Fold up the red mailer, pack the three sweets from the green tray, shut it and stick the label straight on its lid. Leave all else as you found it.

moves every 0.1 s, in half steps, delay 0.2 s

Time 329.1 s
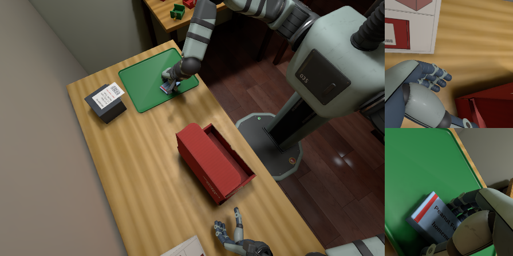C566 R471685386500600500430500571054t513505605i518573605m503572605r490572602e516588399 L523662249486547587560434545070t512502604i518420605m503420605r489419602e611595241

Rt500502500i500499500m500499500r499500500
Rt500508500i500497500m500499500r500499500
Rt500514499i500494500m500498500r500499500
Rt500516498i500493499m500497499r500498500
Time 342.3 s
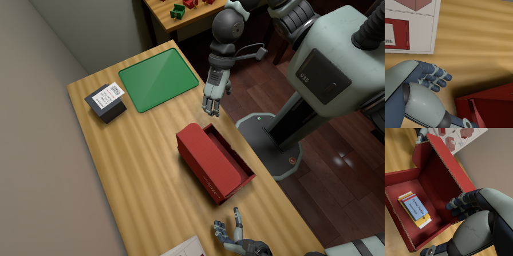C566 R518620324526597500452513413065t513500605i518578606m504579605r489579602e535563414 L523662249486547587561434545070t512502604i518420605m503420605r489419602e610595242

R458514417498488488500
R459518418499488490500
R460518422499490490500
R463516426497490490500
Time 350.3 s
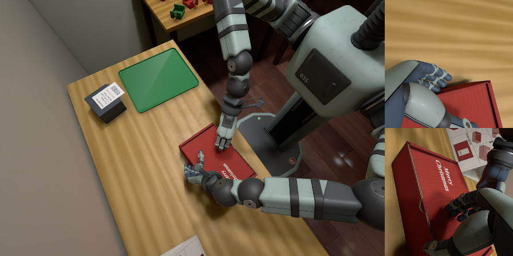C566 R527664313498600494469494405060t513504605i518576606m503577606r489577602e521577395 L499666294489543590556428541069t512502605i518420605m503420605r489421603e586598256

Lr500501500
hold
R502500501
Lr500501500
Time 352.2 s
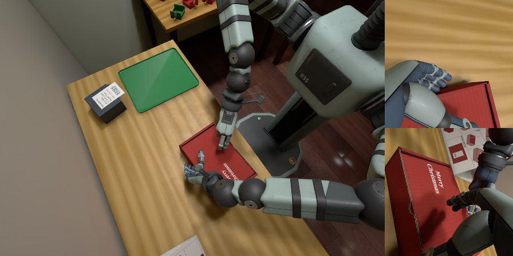C566 R524660315496600492468491406073t513497604i520581605m505584605r492533556e522576400 L499663293489543590556428541069t512502605i518420605m503420605r489419602e587596256

R422496559488512508500t500512500i500489500m500489500e490542593 L518454484487516512500
R422496559488512508500t500512500i500489500m500489500 L526480484482520516500
R419496558486512510500i500489500m500489500 L530498483480522518500
R419494558486512510500i500495500m500489500 L530502483481524520500
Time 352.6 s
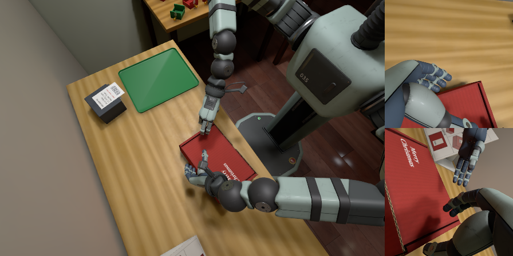C566 R507660327490598483461481410046t513511604i520568605m505571605r492533556e520584420 L503654290494550586566437541069t512502605i518420605m503420605r489419602e592589255

R419496558486512508500t500503500i500495500m500495500 L530504483481522520500
R421496557486512508500t500503500m500495500 L530504483481522520500
R422496559486512510500t500503500 L530504483480524518500
R422496559486512510500t500504499i500497499 L530504483480524518500
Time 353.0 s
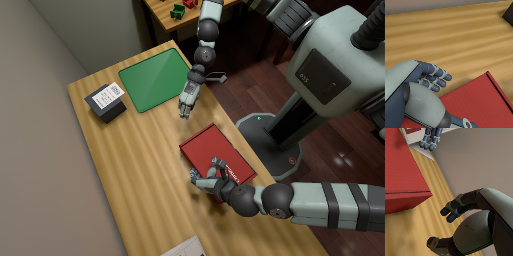C566 R489659340481595474455468417032t513516604i520560605m505562605r492533556e523594437 L509655286500561579581454536069t512502605i518420605m503420605r489419602e597586252

R421496557488512508500t500499500i500499500m501500500 L530504483483522520500
R421496557488512508500t500501500m500499500 L530504483483522520500
R421496557486512510500t500508499i499496500m500496499r500501498 L530506483480522518500e523500487
R421496557486512510500t500501500i500501500m499500500r500501500 L531504484480522518500
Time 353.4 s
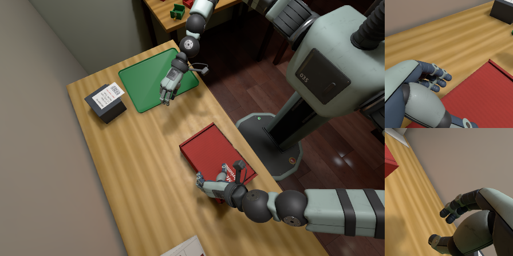C566 R471658352473590467450457424029t513518604i520559605m506560605r492533556e527602447 L515657282503572570592471525069t512502605i518420605m503420605r489419602e603584250

R421494557486512508500m500501500 L531504484480522518500
R421496557486512508500r500500501 L533504484480524518500
R421496557486512510500 L532504482481524520500
R421496557486514510500 L532506482481522520500
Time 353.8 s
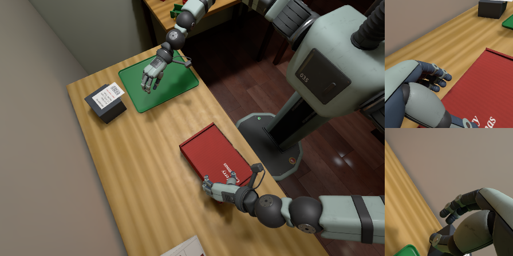C566 R455657363465585461448448433026t513520604i520559605m505559605r492534555e529606449 L521658278503580559598486514069t512502605i518420605m503420605r489419602e607583248

R422496555486512508500e485518484 L533506484480522518500
R426494554488512508500 L533506484480522518500
R439496546490510507500 L531504484482524518500
R453496533492508507500 L532506482482524518500
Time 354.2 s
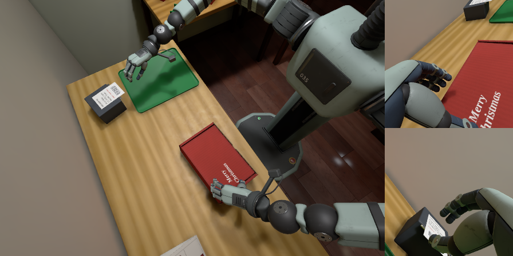C566 R435656377455578456445437445028t513519604i520560605m505560605r492534556e526610447 L528660274499589545600504495069t512502605i518420605m503420605r489419602e615582245

R474496518 L532506482481522520500
R493496506499502502500 L533506484481522520500
L535504483480522518500
L535506483480524518500
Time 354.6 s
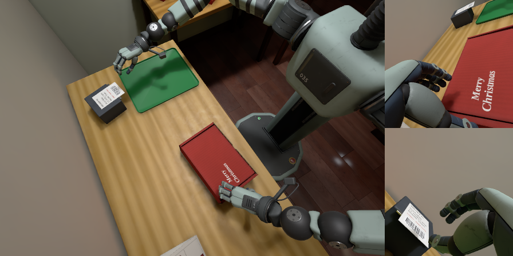C566 R428656382451574455446433449028t513519604i520560605m505560605r492534556e524612444 L534661270492594534596517477069t512502605i518420605m503420605r489419602e622583243

L532506482480524518500
L532506482480522518500
L533506484482522518500
L531508484484522517500
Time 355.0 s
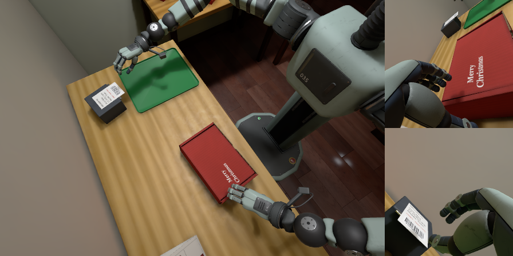C566 R428656382451574455446433449028t513519604i520560605m505560605r492534556e524612444 L540663265483596522587525458069t512502605i518420605m503420605r489419602e628584242

L522504489487514512500
L511500497495506506500
hold
L500500500500500500500
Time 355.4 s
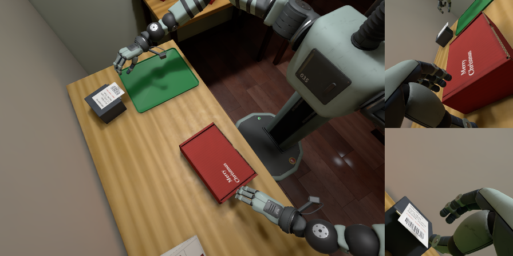C566 R428656382450574455446433449028t513519604i520560605m505560605r492534556e524612444 L544664263476596516579529446069t512502605i518420605m503420605r489419602e632585241

hold
hold
L504498499
R504496499 L506498498
L506500498
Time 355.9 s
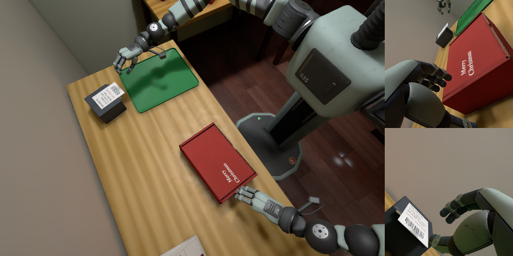C566 R428656382451574455446433449028t513519604i520560605m505560605r492534556e524612444 L544664263476596516579529446069t512502605i518420605m503420605r489419602e632585241

hold
hold
hold
Lt508496501i500495499m500498500
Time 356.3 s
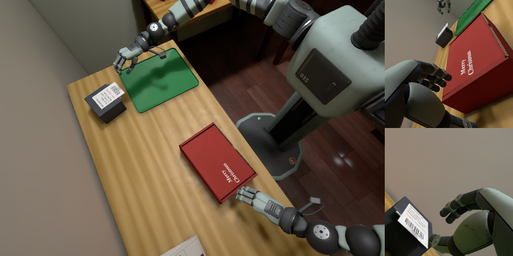C566 R428656382450574455446433449028t513519604i520560605m505560605r492534556e524612444 L545664263476596516579529446069t512502605i518420605m503420605r489419602e633585241

Lt532478499i501486496m500491499r500495499
Lt547455486i503471487m500476497r499486497
Lt541436470i504466479m501459486r498472490
Lt510431460i503477484m501462482r497468483
Lt488448467i502488490r497478487
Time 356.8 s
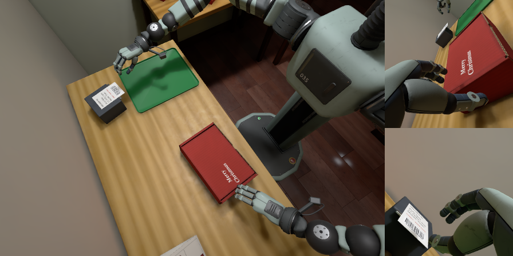C566 R428656382451574455446433449028t513519604i520560605m505560605r492534556e524612444 L545664263476596516579529446057t559464595i521394594m503396603r488405600e633585241

Lt482471481i501494494m500491491
Lt491491494m500497496r499494495
Lt495497499r500495495
R499512498493500506500
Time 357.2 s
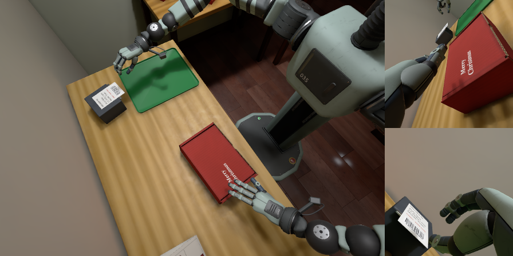C566 R428656382451574455446433449028t513519604i520560605m505560605r492534556e524612444 L545664263476596516579529446025t550414562i522380582m504372587r485382586e633585241

R499534496487500512500
R494552493482500518500 Lt498500501
R491556490481500520500 Lt499499500
R488546483484500517500
